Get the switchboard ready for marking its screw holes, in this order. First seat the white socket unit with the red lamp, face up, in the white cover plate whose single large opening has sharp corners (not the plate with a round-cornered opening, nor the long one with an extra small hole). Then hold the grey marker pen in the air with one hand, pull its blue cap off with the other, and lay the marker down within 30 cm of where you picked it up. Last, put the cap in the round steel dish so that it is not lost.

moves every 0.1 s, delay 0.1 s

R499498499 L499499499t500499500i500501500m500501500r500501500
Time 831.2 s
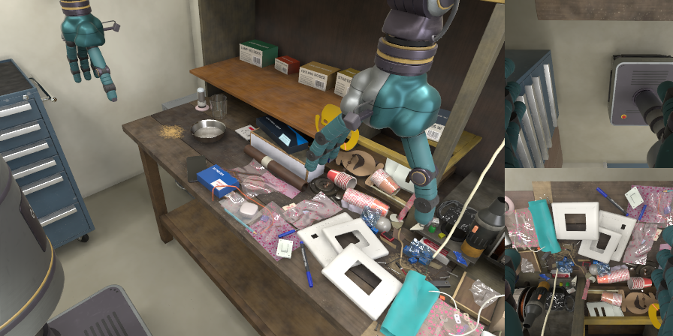C537 R557606379500600500434500576202t500381732i537616735m500616735r463616735e470464333 L361619533500600500566500425202t500620732i537383734m500383734r463383734e317447476

L506500499501501499500t500494500i500506500m500506500r500506500
L516502500503502497500t500488500i500512500m500512500r500512500
L530505501505504494500t500489500i500512500m500512500r500512500
L540508501507506492500t500490500i500511500m500511500r500511500
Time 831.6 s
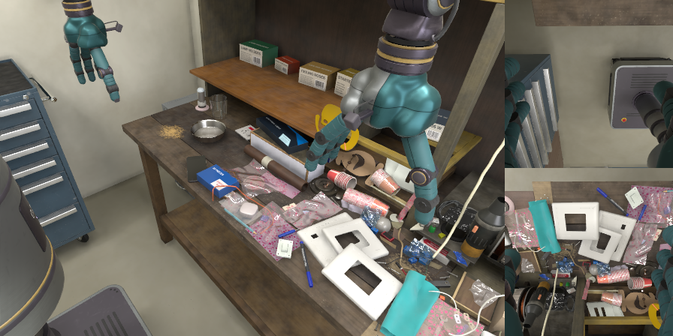C537 R557606379500600500435500576202t500381732i537616735m500616735r463616735e470464333 L366620533503600502565500424190t500611732i537393735m500393735r463393735e317447477

L549509501508508490500t500493500i500511500m500511500r500511500
L553510501509508489500t500494500i500511500m500511500r500511500
L555511502510508488500t500494500i500511500m500511500r500511500
L556511502510508487500t500493500i500511500m500511500r500511500
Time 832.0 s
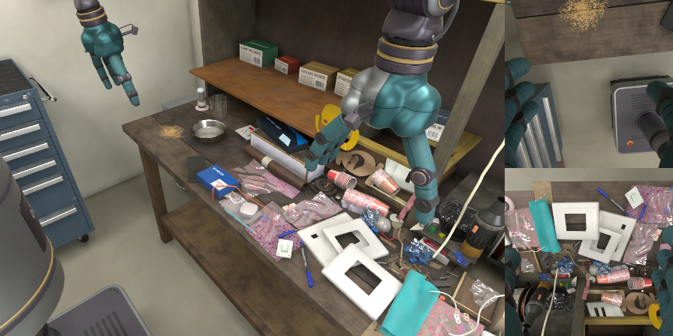C537 R557606379500600500434500576202t500381732i537616735m500616735r463616735e470464334 L386625535516598512556501417168t500602733i537406735m500406735r463406735e323449478

L556511501510508487500t500492500i500511500m500511500r500511500
L555511502510508488500t500491499i500511500m500511500r500511500
R499498500 L556511502510508488500t500491499i500512500m500512500r500512500
L555511502509508487500t500491499i500512500m500512500r500512500
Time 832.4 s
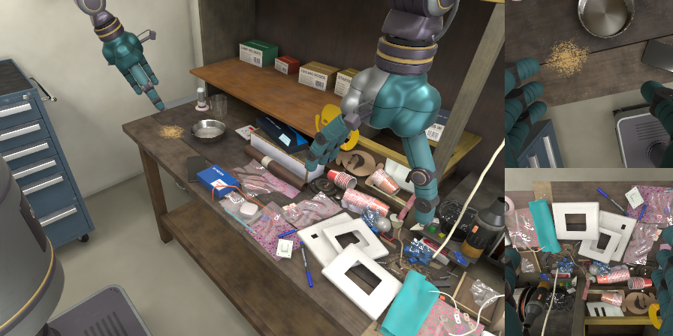C537 R557606379500600500435500576202t500381732i537616735m500616735r463616735e470464333 L409630536533592521547504412145t500593732i537420735m500420735r463420735e334453481

L555512502509508487500t500490500i500511500m500511500r500511500
L554512503510508487500t500490500i500505500m500505500r500505500e544526507
L556512503510508488500t500489500i500504500m500504500r500504500e547529506
L555513502510508488500t500488500
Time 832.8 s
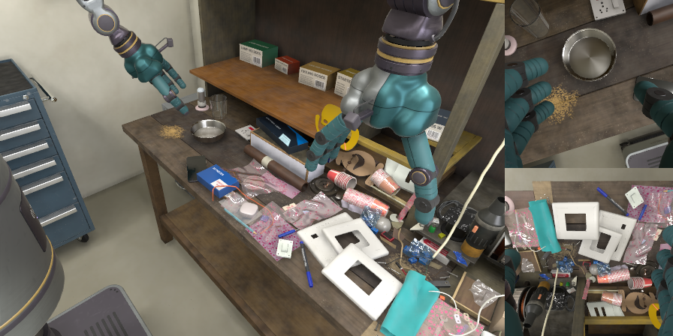C537 R557606379500600500435500576202t500381732i537616735m500616735r463616735e470464333 L432635538550582527537508407123t500582732i537431735m500431735r463431735e348462484

L553518503510507488500t500498500
L550524503510507487500t500492500i500506500m500506500r500506500
L546530503510507487500t500497500i500501500m500501500r500501500
L539535502509507488500t500495500i500499500m500499500r500499500e534560517
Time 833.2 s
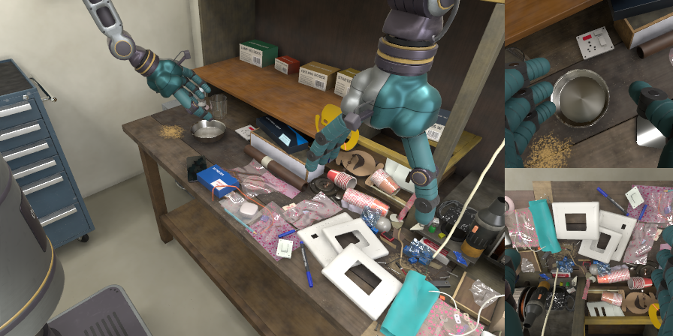C537 R557606379500600500434500576202t500381732i537616735m500616735r463616735e470464333 L454643539564570531529515405111t500574732i537434735m500434735r463434735e363475488

R498498500 L530533501508506490500e527557515
L521528501506505492500e520550512
L511518501504503494500
hold
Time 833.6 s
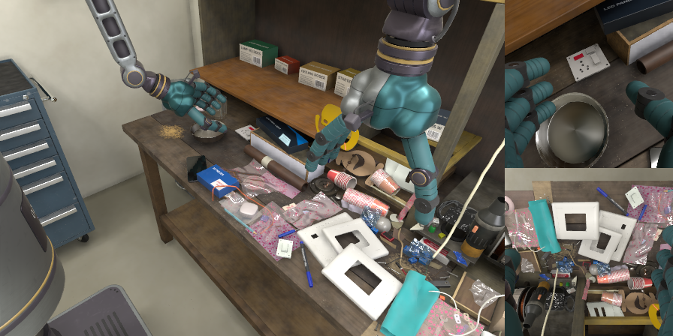C537 R557606379500600500434500576202t500381732i537616735m500616735r463616735e470464333 L467655540575559531522521405110t500571732i537433735m500433735r463433735e374496494

hold
hold
hold
hold
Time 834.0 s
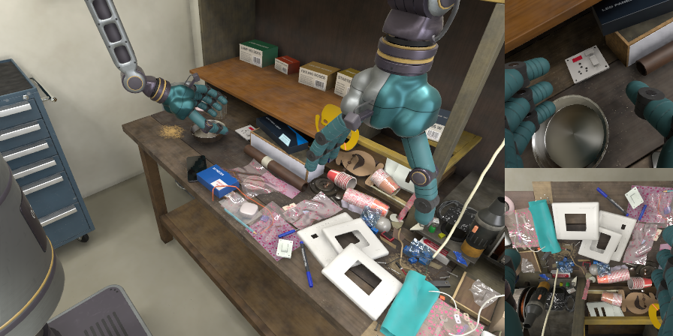C537 R557606379500600500435500576202t500381732i537616735m500616735r463616735e470464333 L467656540576557531523522405110t500571732i537433735m500433735r463433735e375500495

L499499500
L499498501
L498497501
hold
hold
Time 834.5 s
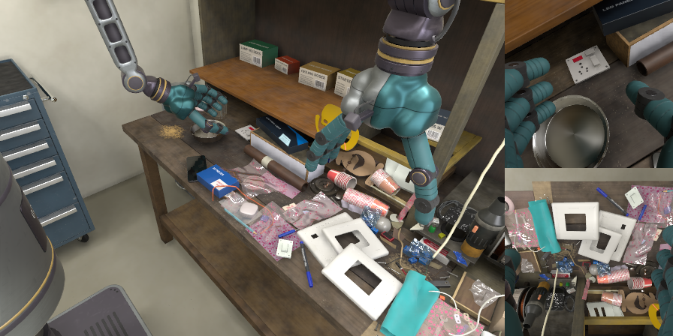C537 R557606379500600500434500576202t500381732i537616735m500616735r463616735e470464333 L467656540576557531523522405110t500571732i537433735m500433735r463433735e375500495

hold
L506503502501500499500t500497500i500503500m500503500r500503500
L513508506i500501500m500501500r500501500
L521514508501500498500t500491500i500505500m500505500r500505500
L525516511501500497500t500499500i500501500m500501500r500501500
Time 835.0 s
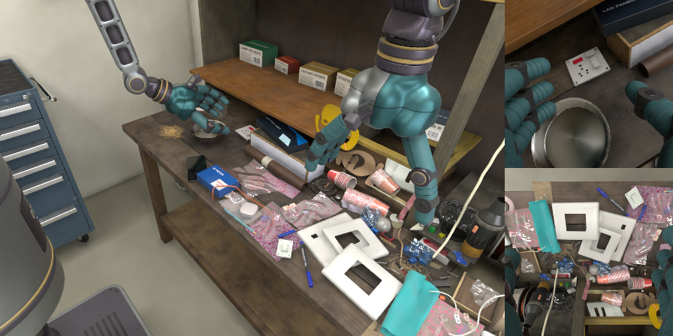C537 R557606379500600500435500576202t500381732i537616735m500616735r463616735e470464333 L470658541576557531523522405107t500569732i537434735m500434735r463434735e376502495

L529519512501500497500t500493500i500505500m500505500r500505500
L531521514502500497500t500501500i500501500m500501500r500501500e516540500
L530521513e518539497
L526520512i500499500m500499500r500499500e515536497
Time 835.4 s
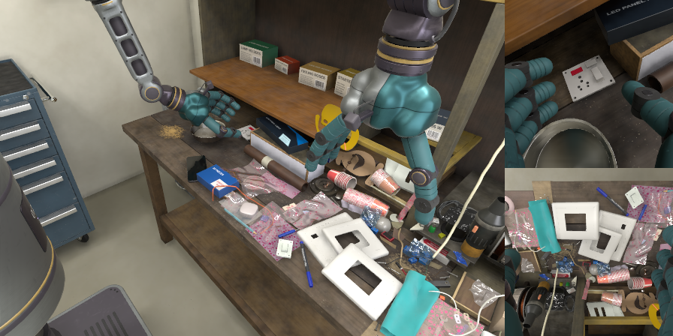C537 R557606379500600500434500576202t500381732i537616735m500616735r463616735e470464333 L482666547578554531523522405099t500564732i537437735m500437735r463437735e380515497

L521516510e510530498
L517514508e509526497
L512510506e509521496
L509505504e506515497
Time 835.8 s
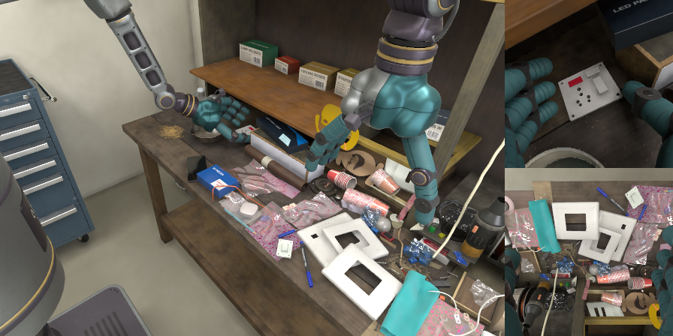C537 R557606379500600500434500576202t500381732i537616735m500616735r463616735e470464333 L491674551579553531523523405101t500566732i537437735m500437735r463437735e384527496

L503502502e504510498
Le502506499
L498499499500500500500
hold
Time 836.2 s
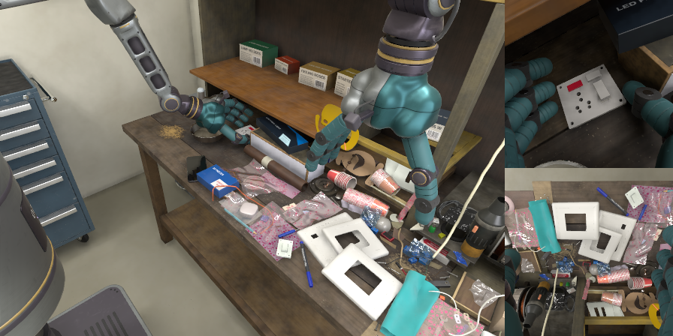C537 R557606379500600500435500576202t500381732i537616735m500616735r463616735e470464333 L494676552579553532523523405101t500566732i537437735m500437735r463437735e385530495

L499498500
hold
L499499500
L499501500
L499502500
L499498500
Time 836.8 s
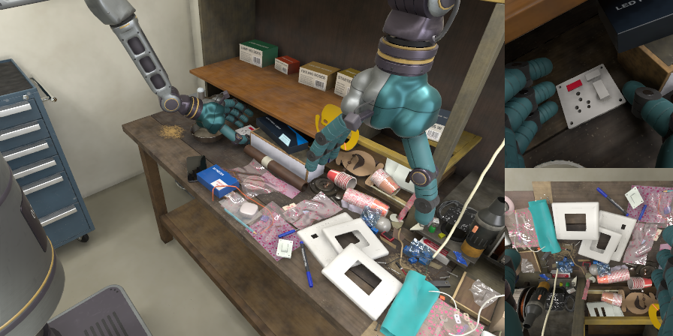C537 R557606379500600500435500576202t500381732i537616735m500616735r463616735e470464333 L494676552579553532523523405101t500566732i537437735m500437735r463437735e385530496

hold
Lt500501500
hold
hold
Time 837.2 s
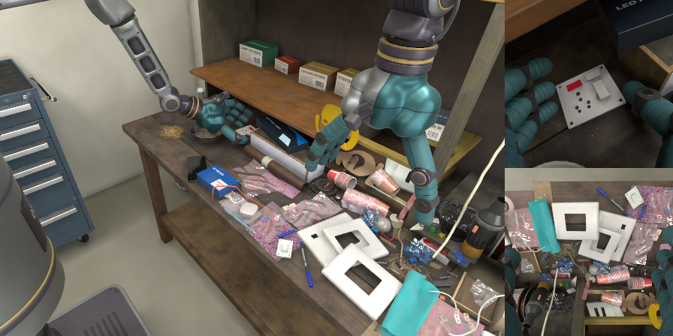C537 R557606379500600500434500576202t500381732i537616735m500616735r463616735e470464333 L494676552579553532523523405101t500566732i537437735m500437735r463437735e385530496

hold
Lt500498500i500502500m500502500r500502500
Lt500492500i500508500m500508500r500508500
Lt500488500i500512500m500512500r500512500
Lt500488500i500512500m500512500r500512500
Lt500499500i500500499m500500499r500501500
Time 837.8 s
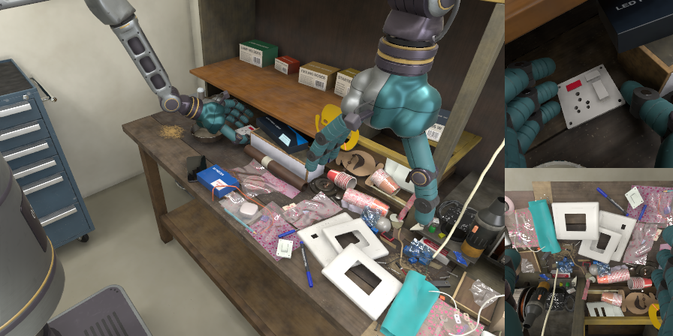C537 R557606379500600500435500576202t500381732i537616735m500616735r463616735e470464333 L494676552579553532523523405089t500561732i537443735m500443735r463443735e385530496

Lt500496499i500499499m500499499r500503499
Lt500492498i500500499m500500499r500506498
Lt500489498i500503500m500503500r500507499
L498498500t500487498i500506500m500506500r500510499
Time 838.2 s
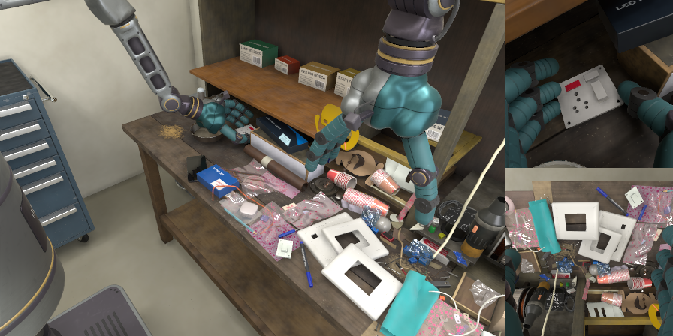C537 R557606379500600500435500576202t500381732i537616735m500616735r463616735e470464333 L494676552579553532523523405085t500559732i537446734m500446734r463443735e385530496

L495494498r500512499
L492490497i500505500m500505500r500514499
L488485494t500489499i500504500m500504500r500516498
L486482490
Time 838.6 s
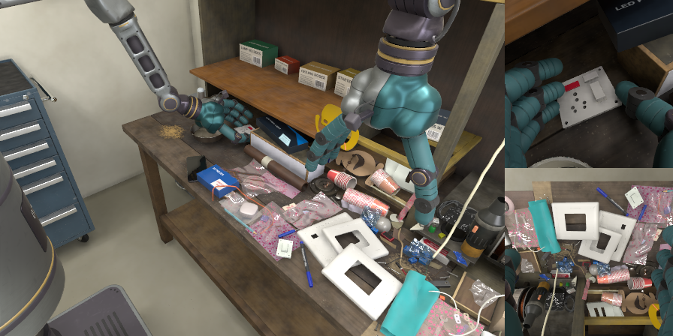C537 R557606379499600500434500576202t500381732i537616735m500616735r463616735e470464333 L493675551579553532523523405075t500555731i537452734m500452734r463441735e384528496

L484478482i500502500m500502500r500517498
L484476475
L484472468e501469492
L482470465e501466490
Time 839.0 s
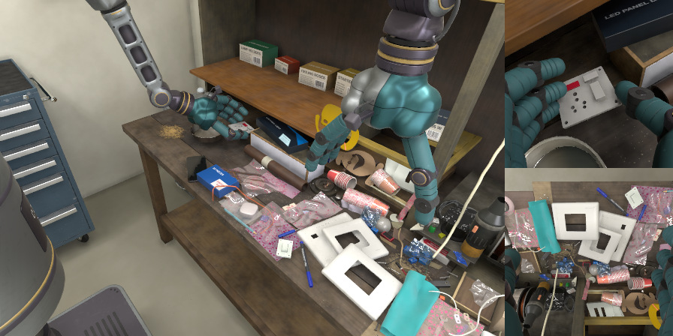C537 R557606379499600500435500576202t500381732i537616735m500616735r463616735e470464333 L487667545578553532523523406071t500554732i537454734m500454734r463441735e383518495

L481467465e500466489
L481467467
L484469470
L486472475
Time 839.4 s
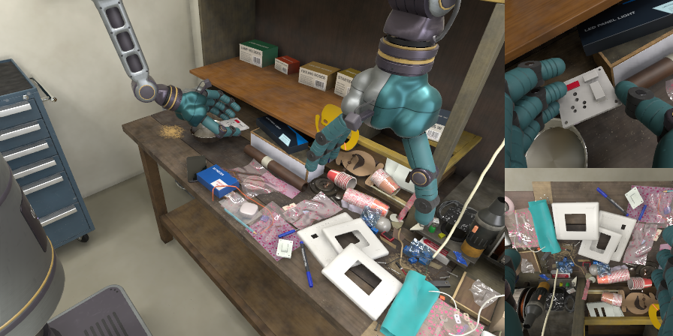C537 R557606379499600500435500576202t500381732i537616735m500616735r463616735e470464333 L479655531578553533524523406071t500554732i537455734m500455734r463441735e383502490

L489478479
L491482483
L494489490
hold
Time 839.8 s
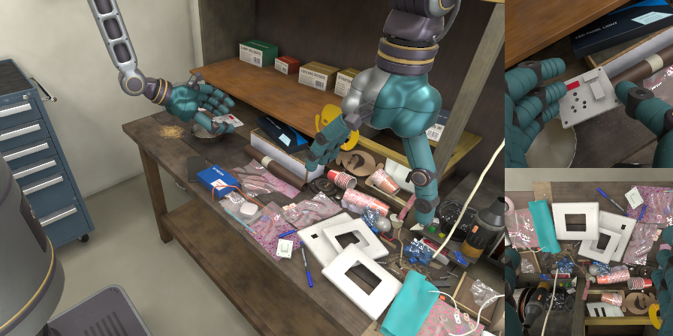C537 R557606379499600500435500576202t500381732i537616735m500616735r463616735e470464333 L474647522578553533523523406071t500554732i537455734m500455734r463441735e380492487

L499498499
hold
hold
hold
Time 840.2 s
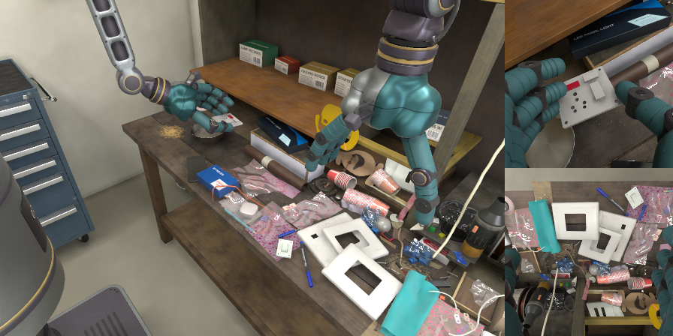C537 R557606379500600500434500576202t500381732i537616735m500616735r463616735e470464333 L474646522578553532523523405071t500554732i537455734m500455734r463441735e380491487

hold
hold
L498498499
hold
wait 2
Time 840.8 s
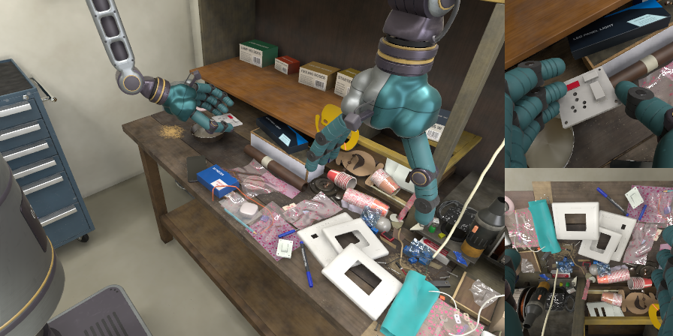C537 R557606379500600500435500576202t500381732i537616735m500616735r463616735e470464333 L474646521579553532523523405071t500554732i537455734m500455734r463441735e380491487

L499498500
L502498496
L507498487
L513498475501499500500e521502484
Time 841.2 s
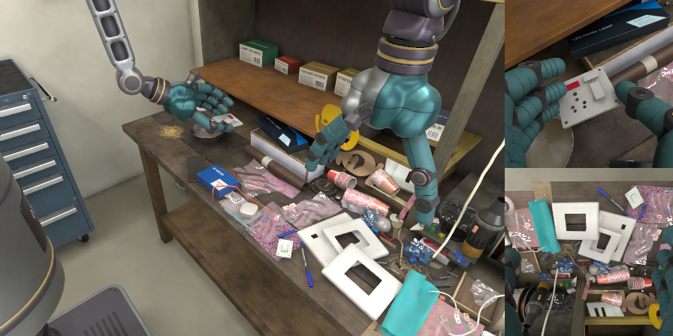C537 R557606379500600500435500576202t500381732i537616735m500616735r463616735e470464333 L474645521579553532523523405071t500554732i537455734m500455734r463441735e380491487

L520498465e530502475
L525497458502498500500
L528497453502498500500
L528498450502498501500
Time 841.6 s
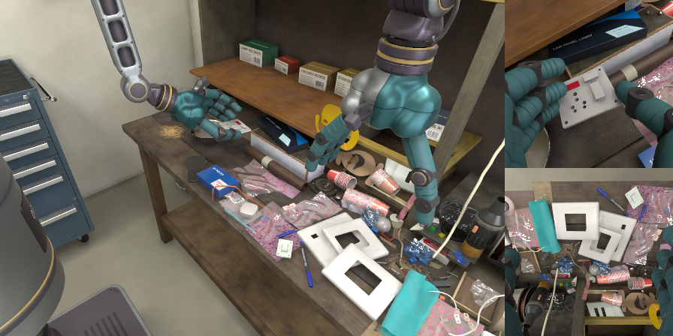C537 R557606379500600500434500576202t500381732i537616735m500616735r463616735e470464333 L482645509578552533524524406071t500554732i537455734m500455734r463441735e389491479

L529498451502499500500e536504461
L530498450502499500500e535505459
L530498450502499500500
R502496499 L529498450502498500500
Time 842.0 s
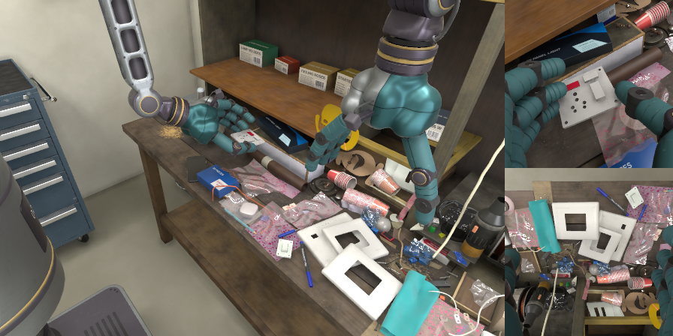C537 R557606379500600500435500576202t500381732i537616735m500616735r463616735e470464333 L496645487577552536526527407071t500554732i537455734m500455734r463441735e402492464

R509490498500498500500 L528497451502498500500
R519484496500496500500 L529497450e526506456
R528479493500495500500 L530497451502499500500e524506455
R535475491500495500500 L529498450502499500500e522508456
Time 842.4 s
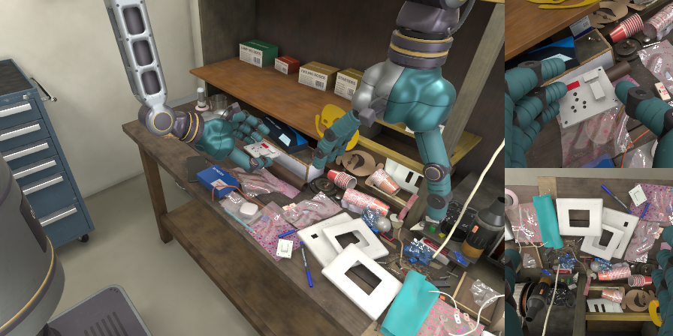C537 R563602378499600500432500573202t500381732i537616735m500616735r463616735e471465333 L508645467576551539528529408071t500554732i537455734m500455734r463441735e413493447

R541472489500494499500 L528498450502499500500e519510457
R541471491500493499500 L529497451501499500500e517509457
R537473491499494499500 L529497451501499500500e515510458
R530477493499495498500 L529496451502499500500
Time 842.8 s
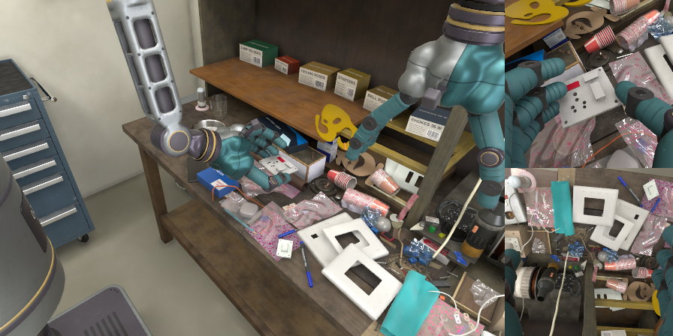C537 R577593374499600500426499568202t500381732i537616735m500616735r463616735e477474334 L518645449575551542530531410071t500554732i537455734m500455734r463441735e421496429

R523483494500497498500 L528498450502499500500
R514488496500498498500 L528497450501499500500
R506493498 L529497451501499500500
L529497451501499500500
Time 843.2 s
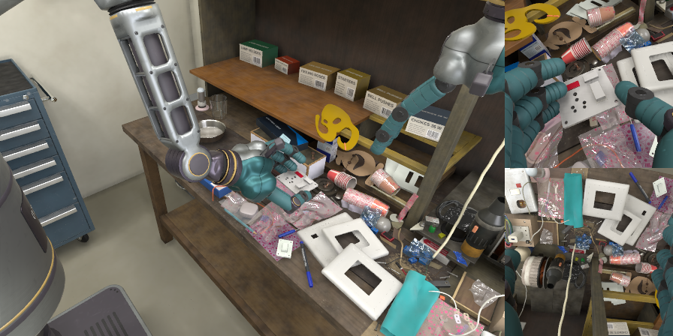C537 R588586372499600501422499563202t500381732i537616735m500616735r463616735e482482336 L532645427574550545532533411071t500554732i537455734m500455734r463441735e425500412

L528497451502499500500
L528496451
L529497450502500499500
R498498500 L529498451
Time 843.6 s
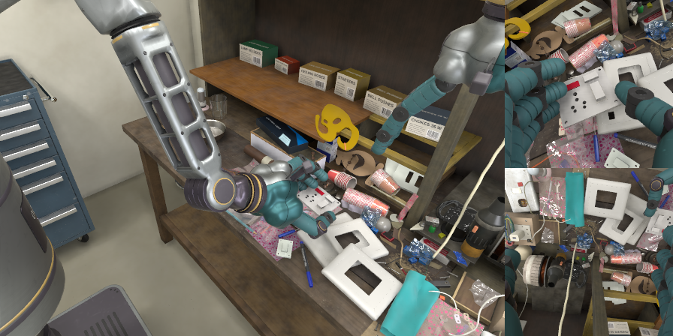C537 R588586372500600500423500563202t500381732i537616735m500616735r463616735e482482336 L544645407572549548534536413071t500554732i537455734m500455734r463441735e428507397

L529499450501500499500
L529500452501500499500
L529503452501500499500
L527506455501500499500
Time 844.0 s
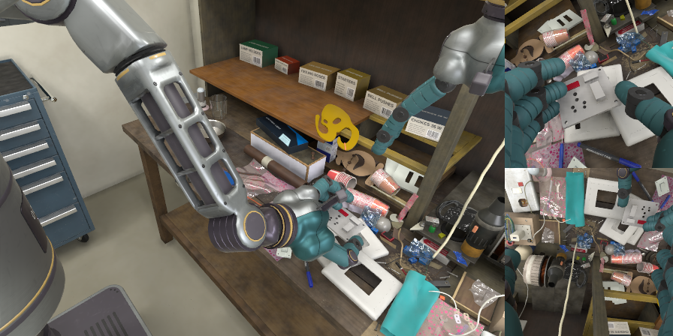C537 R588586372500600500423500563202t500381732i537616735m500616735r463616735e482482336 L557646388571549551536538415071t500554732i537455734m500455734r463441735e430519383

L525507458501501499500
L521506466501501498500
L515504474501502498500
L509501485
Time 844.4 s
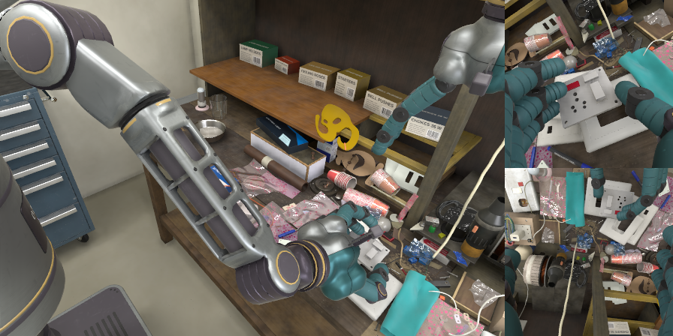C537 R588586372500600500423500563202t500381732i537616735m500616735r463616735e482482336 L566650371569548554538540416071t500554732i537455734m500455734r463441735e429537371

L504498494
hold
hold
hold
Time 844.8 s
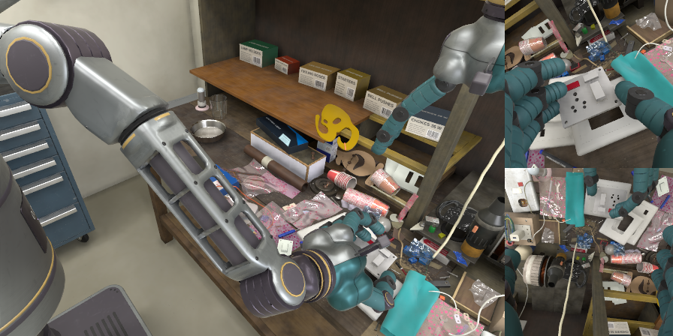C537 R588586372500600500423500563202t500381732i537616735m500616735r463616735e482482337 L568650369570547553537540416071t500554732i537455734m500455734r463441735e428543368

hold
hold
R497497500
R496496500
hold
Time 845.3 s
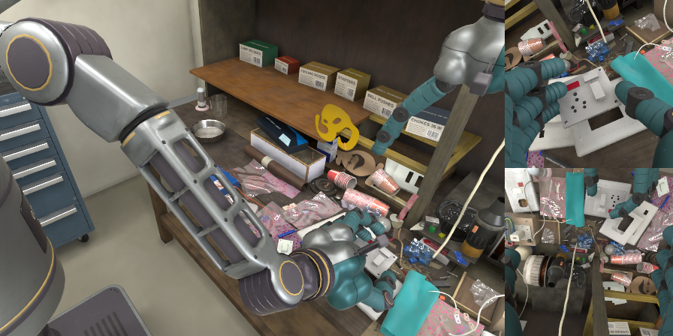C537 R588586372500600500423500563202t500381732i537616735m500616735r463616735e482482336 L568650369571547552536539415071t500554732i537455734m500455734r463441735e428542368

R497496500
L499497500
hold
hold
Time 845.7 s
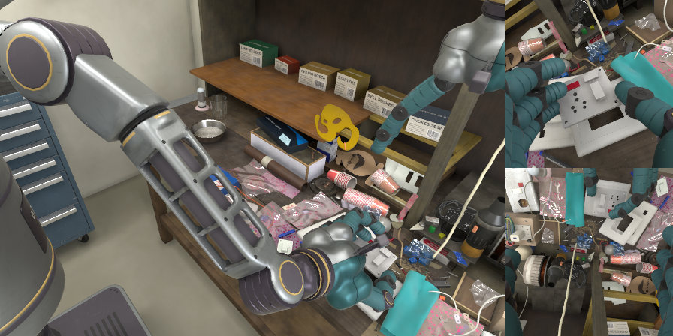C537 R588585372500600500423500563202t500381732i537616735m500616735r463616735e481481336 L569650369571547552536539415071t500554732i537455734m500455734r463441735e428542368

R498500500 L497499500
R498505500e505518503 L497505500e499516497
R498514500e505527503 L498514500e499525497
R497523500e505534503 L498523500e499534497
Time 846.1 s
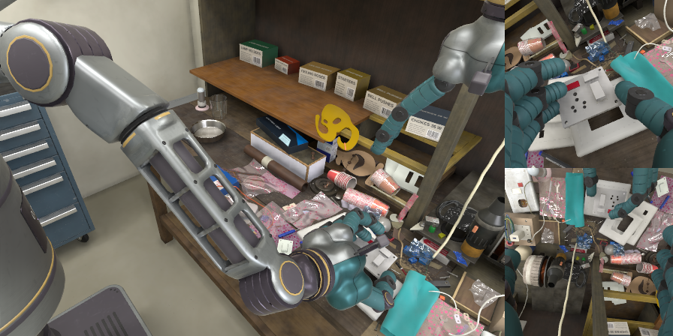C537 R588586372500600500423500563202t500381732i537616735m500616735r463616735e482482336 L569651369571547552536539415071t500554732i537455734m500455734r463441735e428543368

R498527500e505534502 L499525501e499537498
R498526500e505533502 L498525501e499537498
R498522500e505532502 L498521501e499533499
R497515500e504530503 L498515500500500499500e500526499
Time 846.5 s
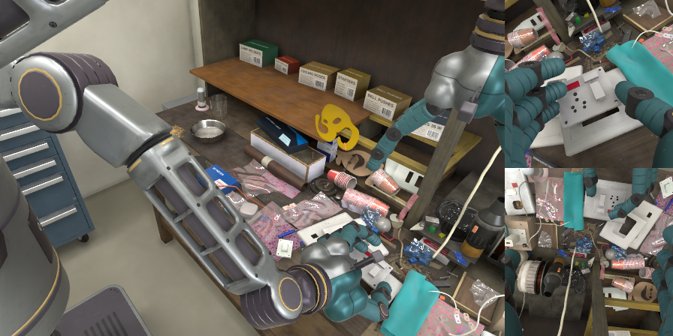C537 R588597372500600500423500563202t500381732i537616735m500616735r463616735e482492336 L569662369571547553536539416071t500554732i537455734m500455734r463441735e428554367

R497506500e504522503 L498506500
hold
hold
hold
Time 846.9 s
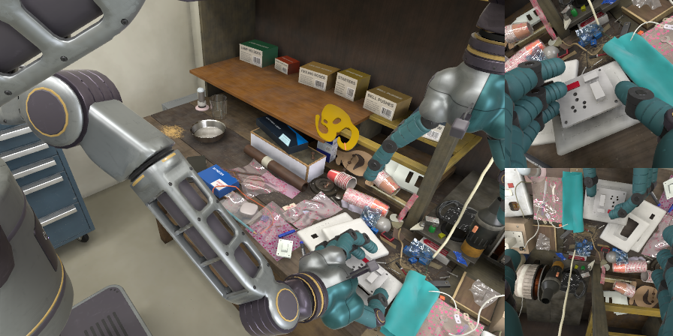C537 R588602372500600500423500563202t500381732i537616735m500616735r463616735e481498336 L569666369571546553537539416071t500554732i537455734m500455734r463441735e428559367

R498500500
hold
L499499500
L499501500
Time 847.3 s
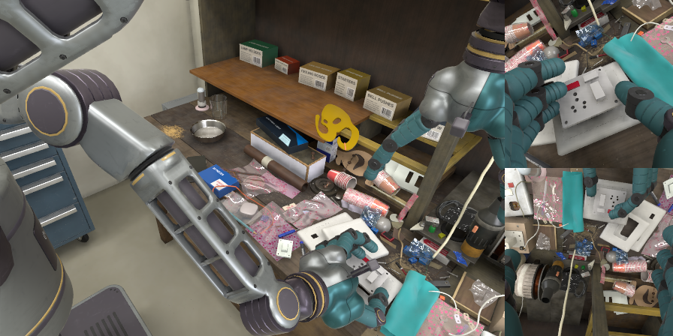C537 R588602372500600500423500563202t500381732i537616735m500616735r463616735e481498337 L569667369571547553537539416071t500554732i537455734m500455734r463441735e428559367

L500504500
L500506500
L499506500
L498504500500501499500
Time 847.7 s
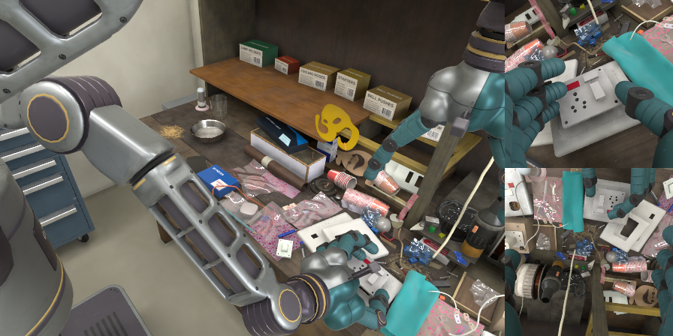C537 R588602372500600500423500563202t500381732i537616735m500616735r463616735e481498337 L569669369571547553537539416071t500554732i537455734m500455734r463441735e428562367

L498500500
hold
hold
hold
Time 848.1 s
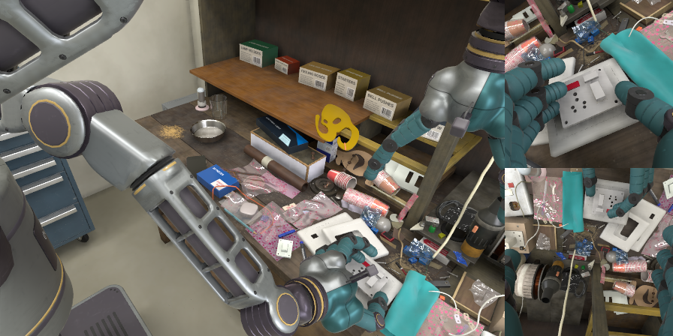C537 R588602372500600500423500563202t500381732i537616735m500616735r463616735e481498337 L569670369572547552536539415071t500554732i537455734m500455734r463441735e428563367

L498498501t500492499r500513498
Lt500497500r500504500
L498497501t500501500i500499500m500499500r500499500
Lt500501500i500498500m500498500r500499500
Lt500504500i500494500m500494500r500496500
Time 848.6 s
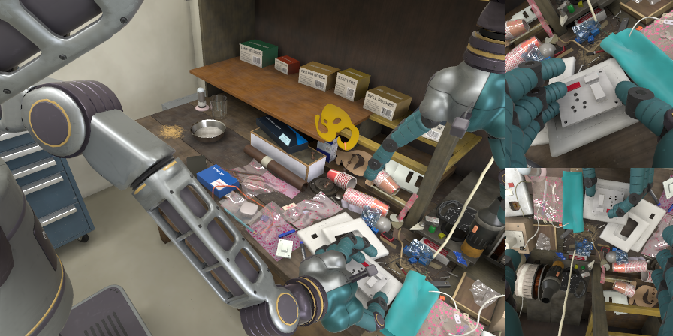C537 R588602372500600500423500563202t500381732i537616735m500616735r463616735e481498337 L569671369572547552536539415071t500554732i537455734m500455734r463442735e428563367

Lt500507500i500488501m500488501r500493500
Lr500496500
Lr500499499
Li500497500m500497500r500503499
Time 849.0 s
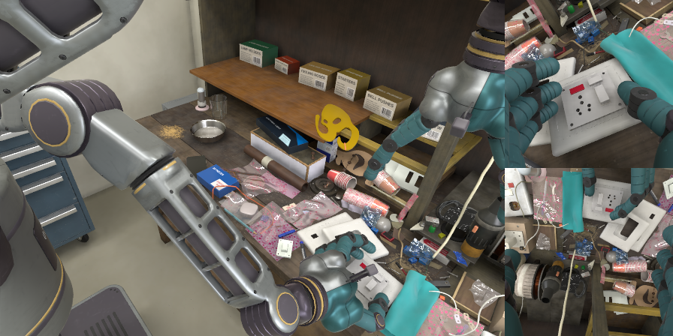C537 R588602372500600500423500563202t500381732i537616735m500616735r463616735e481498337 L569670369572547552536539415086t500559732i537445735m500445735r463436735e428563367

Lt500502500r500504500
L498497500t500502500r500504500
L499491499
L500484498t500502500
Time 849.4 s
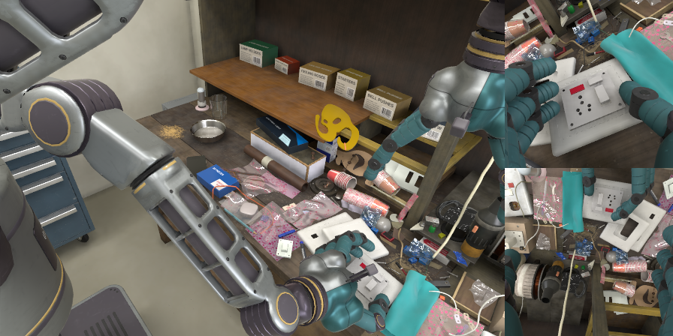C537 R588602372500600500423500563202t500381732i537616735m500616735r463616735e482498337 L569670369572547552536539415091t500561732i537442735m500442735r463440735e428563367

L501475498t500501500
L500472497t500499500
L500472497t500499500
L500476498
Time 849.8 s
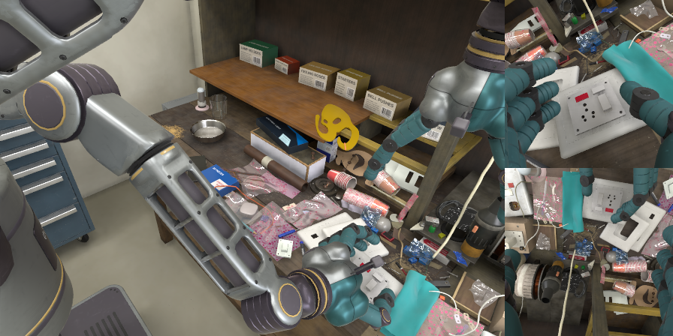C537 R588602372500600500423500563202t500381732i537616735m500616735r463616735e482498337 L570661367572546552536539415091t500562732i537442735m500442735r463441735e428557367

L500485499
hold
L498499500
hold
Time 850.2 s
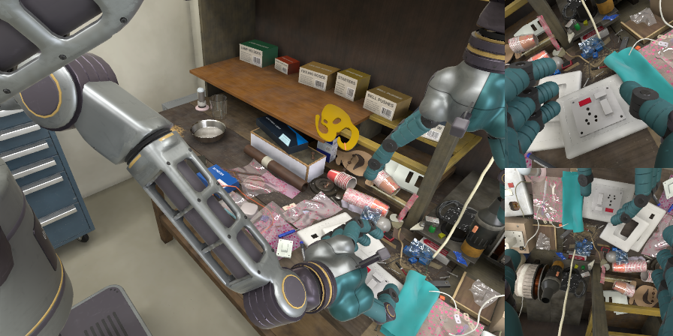C537 R588602372500600500423500563202t500381732i537616735m500616735r463616735e482498337 L570657367571547552536539415091t500561732i537442735m500442735r463441735e428552368

hold
Ri500503499r500503499
Ri500516494r500516494
Ri500523489r500523489
Ri500529484r500529484
